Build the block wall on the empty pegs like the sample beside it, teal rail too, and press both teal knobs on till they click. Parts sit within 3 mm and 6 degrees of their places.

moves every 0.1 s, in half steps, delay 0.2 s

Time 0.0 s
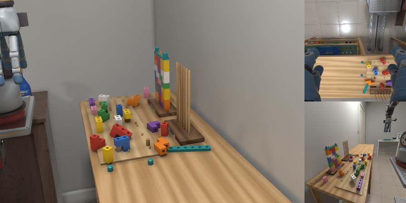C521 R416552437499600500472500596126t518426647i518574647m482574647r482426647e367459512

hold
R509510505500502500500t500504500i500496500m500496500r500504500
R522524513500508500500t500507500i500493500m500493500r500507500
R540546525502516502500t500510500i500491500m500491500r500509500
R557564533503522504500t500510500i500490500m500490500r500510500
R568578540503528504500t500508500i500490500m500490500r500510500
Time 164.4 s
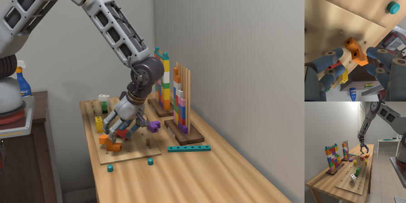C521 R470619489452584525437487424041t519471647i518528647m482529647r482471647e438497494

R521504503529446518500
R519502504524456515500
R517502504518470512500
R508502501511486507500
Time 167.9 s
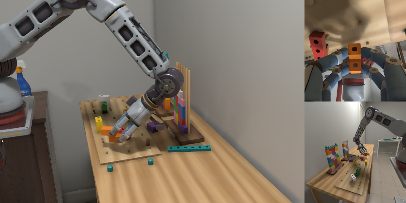C521 R473613493434573521485514402018t519482646i518516647m482517646r482483647e446505498

R561432518555464471500
R554436515554464469500
R552440515552462467500
R550440516550462463500
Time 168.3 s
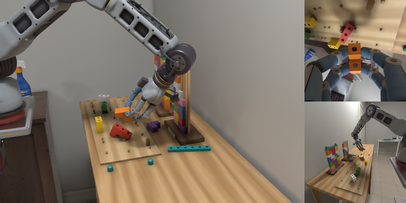C521 R484601497441575531511545412018t519482646i518516647m482517646r482483647e444503498

R550442516547462462500
R548444514545462460500
R548444514545462458500
R550444514543462456500
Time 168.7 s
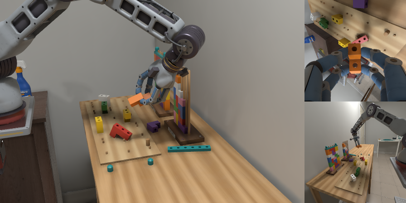C521 R496588500451576543550565442018t519482646i518516647m482517646r482483647e443502497

R550444516540462454500
R550444516538462453500
R550440516538462451500
R552438515536462451500
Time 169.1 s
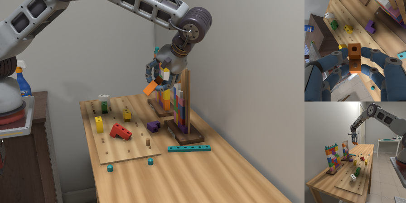C521 R506576504462576553580556478018t519482646i518516647m482517646r482483647e443502496

R555436517534464449500
R561432518531464447500
R565426522529464446500
R561444520524470454500
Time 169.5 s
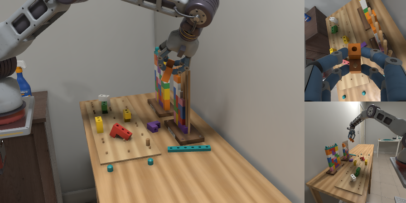C521 R516565507472573562595530507018t519482646i518516647m482517646r482483647e445505495

R546478516516482470500
R527504509508492485500
hold
R502502500
